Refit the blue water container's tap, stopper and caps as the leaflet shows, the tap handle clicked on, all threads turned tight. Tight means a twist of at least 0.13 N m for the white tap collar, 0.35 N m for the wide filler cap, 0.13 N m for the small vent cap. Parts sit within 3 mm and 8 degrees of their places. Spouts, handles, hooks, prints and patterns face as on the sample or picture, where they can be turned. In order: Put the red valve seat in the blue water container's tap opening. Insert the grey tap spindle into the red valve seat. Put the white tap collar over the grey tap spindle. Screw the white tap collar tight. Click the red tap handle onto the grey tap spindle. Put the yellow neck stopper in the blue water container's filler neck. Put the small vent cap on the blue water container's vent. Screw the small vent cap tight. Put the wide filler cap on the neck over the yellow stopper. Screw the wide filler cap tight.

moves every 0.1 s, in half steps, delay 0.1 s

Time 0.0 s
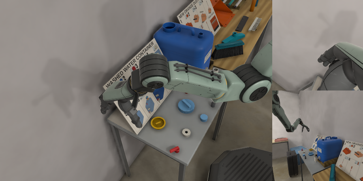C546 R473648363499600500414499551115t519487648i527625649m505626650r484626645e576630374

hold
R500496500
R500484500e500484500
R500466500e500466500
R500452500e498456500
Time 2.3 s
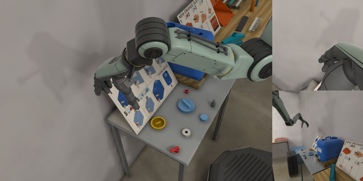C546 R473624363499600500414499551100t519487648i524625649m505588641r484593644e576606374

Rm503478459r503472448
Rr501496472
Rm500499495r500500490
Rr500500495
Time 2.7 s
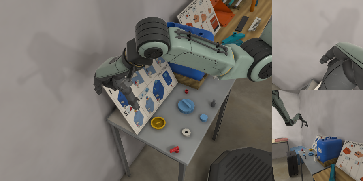C546 R473624363499600500414499551082t520487647i520625648m508553591r487548582e576606374

R502498502t500501501i500492502
R502486502t500505501i500488502
R506478509502498500500t500508501i500487501
R522488533505492497500t500511501i500489500
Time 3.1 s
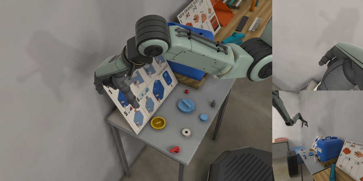C546 R474622364498600500414498551072t520491648i520613650m508553590r487548580e575606374

R540510562508484493500t500510501i500490500
R553536580512480492500t500507499i500490500
R558554586514480493500t500505499i500490500
R558562586514480493500t500507499i500490500
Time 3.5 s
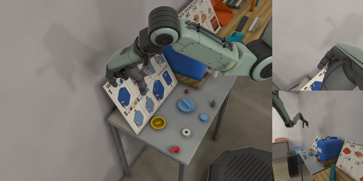C546 R485629380503600508408499538054t520503649i520600650m508553590r487548580e585615382

R556566583514480493500t500509500i500489500
R555568581513480495500t500510500i500489500
R555570581513480495500t500511500i500495500
R557570581515480495500t500511500i500495500
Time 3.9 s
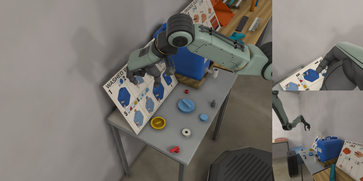C546 R495642396505598518403500525038t520513649i520588650m508552590r487548580e598621389

R557570579515480497500t500511500
R555572577515480497500t500501500i500499500
R555572579515480497500t501508499i501489498m500500498r500500498
R557574579515480499500t500501500i500499500m500500499r500501500
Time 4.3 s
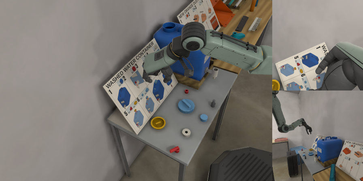C546 R508657414504596529400501509027t520522649i520585650m508552590r487548580e615627394

R557574577515482499500t499504500i499501500
R557576577516482499500t500505499i500498499
R556574575516480501500t501515497i502487497m500500497r500500497
R558576575516480501500t500501500i499502500m500500501r500499500
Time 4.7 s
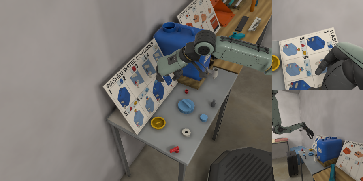C546 R520674432500592540400502495018t520529648i521580649m508552589r487549580e631630394

R556576573516482501500
R554572566516482503500i498509502
R551566562514484503500
R546560554514486503500
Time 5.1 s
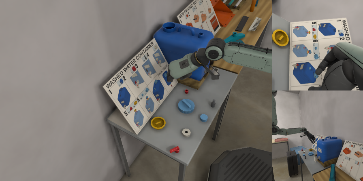C546 R532690448492587549402502481020t519529648i520584650m508552590r487548580e641630391

R541556547512488502500
R539552541512490502500
R535550536511490504500
R533546529509492504500
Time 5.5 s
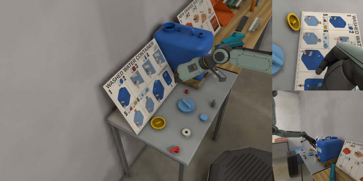C546 R541702458485582555404501472021t519528648i520584650m508552590r487548580e644630389

R531544527509492504500
R528546522509492504500
R523546517507496504500
R514540509504498501500
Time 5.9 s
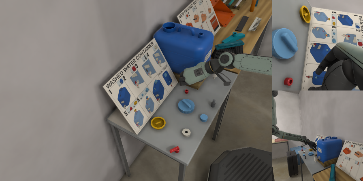C546 R547712464479578559406500467021t519528648i520584650m508552590r487548580e643630388

R507532504
R502518502
hold
hold
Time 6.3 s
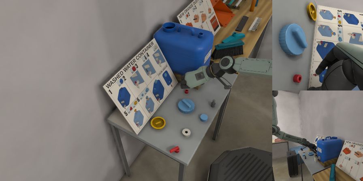C546 R549718465478577560406500466021t519528648i520584650m508552590r487548580e641630390

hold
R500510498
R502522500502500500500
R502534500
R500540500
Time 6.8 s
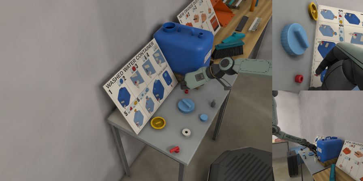C546 R549721465478576561406500466021t519528648i520584650m508552590r487548580e639630392

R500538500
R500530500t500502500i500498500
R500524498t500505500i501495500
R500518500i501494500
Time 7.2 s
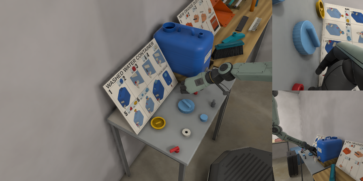C546 R549728465478576561406500466020t519529648i520584650m508552590r487548580e637630394

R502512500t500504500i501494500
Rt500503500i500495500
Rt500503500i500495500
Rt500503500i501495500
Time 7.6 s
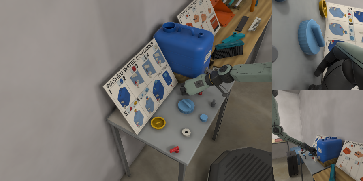C546 R549731465478576561406500466011t520534648i521577650m508552590r487548580e635630396

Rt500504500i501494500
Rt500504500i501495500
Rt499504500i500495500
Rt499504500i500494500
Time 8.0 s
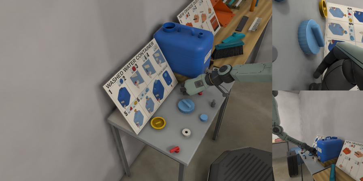C546 R549730465478576561406500466004t520538649i522570650m508552590r487548580e635630396

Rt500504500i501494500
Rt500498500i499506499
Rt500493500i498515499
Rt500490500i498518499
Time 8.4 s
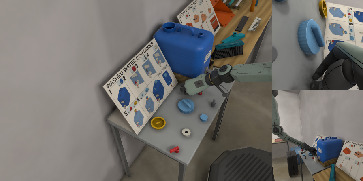C546 R549730465478576561406500466000t519542649i522566651m508552590r487548580e635630396

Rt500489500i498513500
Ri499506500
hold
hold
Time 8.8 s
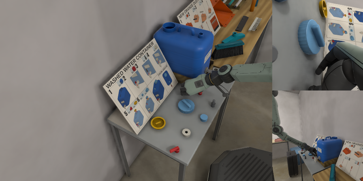C546 R549731465478576561406500466020t519529649i520584650m508552590r487548580e635630396

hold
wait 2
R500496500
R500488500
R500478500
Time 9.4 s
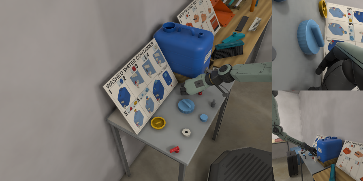C546 R549730465478576561406500466021t519528649i520584650m508552590r487548580e635630396

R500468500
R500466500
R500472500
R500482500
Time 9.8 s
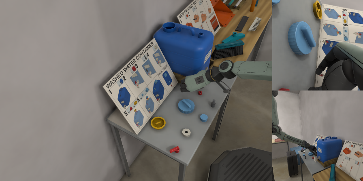C546 R549723465478576561406500466021t519528649i520584650m508552590r487548580e638630393

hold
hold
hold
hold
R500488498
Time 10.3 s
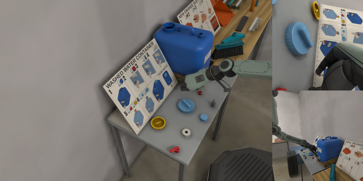C546 R549722465478576561406500466021t519528649i520584650m508552590r487548580e640630391

R500472498498496500500
R508458493496488499500
R520450490493480496500
R533458488491474494500
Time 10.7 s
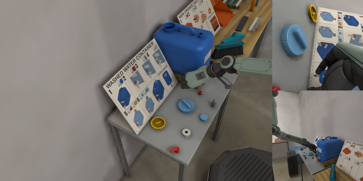C546 R550715464475578557408500460021t519528649i520584650m508552590r487548580e642630388

R543472491491470494500
R557492491493466494500
R564512495495466497500
R555538499498472500500
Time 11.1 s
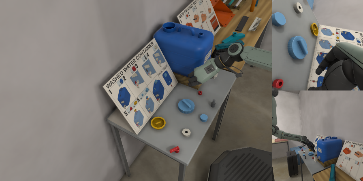C546 R561710461466582546420500440021t519528649i520584650m508552590r487548580e641630387

R538558504500478500500
R520554504500488500500
R507536504
R502516500
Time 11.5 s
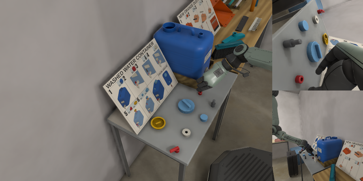C546 R567720461459582541429499430021t519528649i520584650m508552590r487548580e638630392

hold
R500500500
hold
R500502500
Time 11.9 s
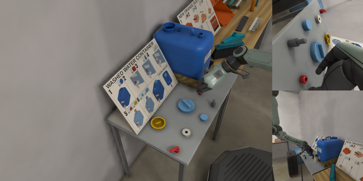C546 R568722461459582541429500430021t519528649i520584650m508552590r487548580e638630394

R500512500
R498522500500498498500
R498526500
R500528502t500502500i500499500
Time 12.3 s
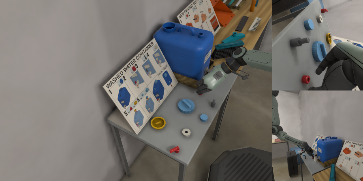C546 R567725461459582541429500429021t519528649i520584650m508552590r487548580e637630395

R500526500t500505500i500496500
R500520500
R500512498t500504500i500496500
Rt500504500i500496500
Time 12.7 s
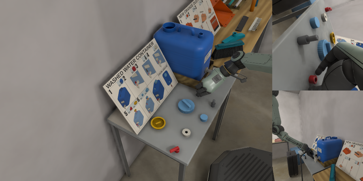C546 R567730461460582541429500429015t519533649i520581650m508552590r487548580e636630399

R500500500i500496500
Rt500504500i500495500
Rt500504500i501495500
Rt500504500i501495500
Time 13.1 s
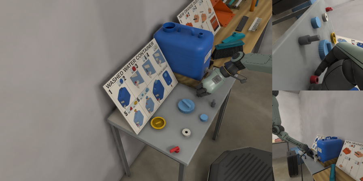C546 R567731461460582541430500429008t519537649i521577650m508552590r487548580e636630399

Rt500499500i500499500
Rt501504498i501494498m500500499r500500499
R500500500t501510497i502488496m500499496r500500497
R500490500t501515495i502485495r500500496
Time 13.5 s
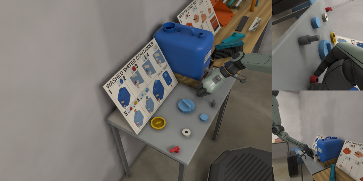C546 R567730461460582540430500429007t519538648i521575650m508552590r487548579e636630399

R502474500t500510498i501491498m500500496r500500496
R508454500500502500500t501505499i501495499m500500496r500500496
R516436501500504500500m500500496r500500497
R532422511498508502500t501506498i501494498m500500496r500501497
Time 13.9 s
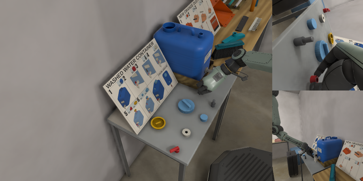C546 R568725461460582541429500429005t519539648i521574650m508552584r487548574e637630395

R548414526498512502500t500507498i501492498m500500496r500501497
R556420546498516502500t500509497i501491497m500500496r500501497
R560432564500520502500t501511497i502489497m500500497r500501497
R560450574500522502500t501512497i502488496m500501497
